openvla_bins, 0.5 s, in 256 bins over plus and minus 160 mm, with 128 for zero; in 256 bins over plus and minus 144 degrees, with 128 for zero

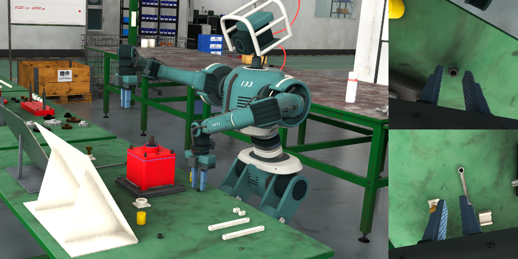R -276 -101 2156, -5 97 22, 56 21 -80, 20. L 16 200 1914, -5 97 23, 73 19 -66, 30. Base. Camera 654, 6 -97 -23

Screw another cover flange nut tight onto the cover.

128 128 128 128 128 128 46 128 131 129 128 128 128 0 128 128 128
